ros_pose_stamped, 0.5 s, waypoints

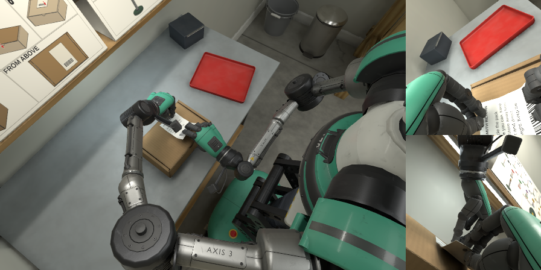R 433 37 107, 81 -19 -56, 56 -1 83, 0, tips 14 42 123, 24 53 125, 6 52 124, -10 43 56, -22 42 51. L 526 19 101, 1 -10 -99, -20 97 -10, 0, tips 15 -41 124, 24 -50 125, 7 -50 125, -9 -41 60, -21 -40 55. Base. Camera 227 320 814, 20 -38 -90, -83 -55 5
right_pose: {position: {x: 0.4328, y: 0.0371, z: 0.1067}, orientation: {x: 0.656, y: 0.589, z: 0.270, w: 0.386}}
right_gripper: {position: 0.0000}
right_thumb: {thumb_x: 0.0145, thumb_y: 0.0419, thumb_z: 0.1234}
right_index: {index_x: 0.0237, index_y: 0.0530, index_z: 0.1252}
right_middle: {middle_x: 0.0061, middle_y: 0.0522, middle_z: 0.1241}
right_ring: {ring_x: -0.0100, ring_y: 0.0428, ring_z: 0.0562}
right_little: {little_x: -0.0221, little_y: 0.0424, little_z: 0.0509}
left_pose: {position: {x: 0.5256, y: 0.0192, z: 0.1011}, orientation: {x: -0.100, y: 0.994, z: -0.051, w: 0.001}}
left_gripper: {position: 0.0000}
left_thumb: {thumb_x: 0.0154, thumb_y: -0.0412, thumb_z: 0.1240}
left_index: {index_x: 0.0242, index_y: -0.0500, index_z: 0.1253}
left_middle: {middle_x: 0.0067, middle_y: -0.0501, middle_z: 0.1250}
left_ring: {ring_x: -0.0095, ring_y: -0.0408, ring_z: 0.0603}
left_little: {little_x: -0.0214, little_y: -0.0403, little_z: 0.0546}
base: {forward: 0.0000, left: 0.0000, turn_left: 0.000}

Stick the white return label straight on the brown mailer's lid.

right_pose: {position: {x: 0.4331, y: 0.0371, z: 0.1067}, orientation: {x: 0.656, y: 0.589, z: 0.270, w: 0.386}}
right_thumb: {thumb_x: 0.0145, thumb_y: 0.0408, thumb_z: 0.1234}
right_index: {index_x: 0.0240, index_y: 0.0550, index_z: 0.1251}
right_middle: {middle_x: 0.0059, middle_y: 0.0533, middle_z: 0.1242}
right_ring: {ring_x: -0.0102, ring_y: 0.0422, ring_z: 0.0561}
right_little: {little_x: -0.0216, little_y: 0.0419, little_z: 0.0511}
left_pose: {position: {x: 0.5243, y: 0.0146, z: 0.0816}, orientation: {x: -0.096, y: 0.994, z: -0.051, w: 0.002}}
left_thumb: {thumb_x: 0.0166, thumb_y: -0.0530, thumb_z: 0.1196}
left_index: {index_x: 0.0223, index_y: -0.0443, index_z: 0.1234}
left_middle: {middle_x: 0.0057, middle_y: -0.0443, middle_z: 0.1221}
left_ring: {ring_x: -0.0105, ring_y: -0.0418, ring_z: 0.0603}
left_little: {little_x: -0.0208, little_y: -0.0403, little_z: 0.0551}
base: {forward: 0.0001, left: 0.0000, turn_left: 0.000}
